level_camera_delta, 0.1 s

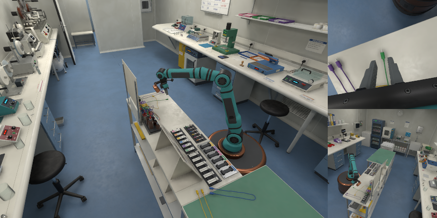R 23 896 1510, 21 97 7, 30 0 -95, 24. Camera 981, 0 59 81, 100 1 0

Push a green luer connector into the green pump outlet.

R500511502502502493500
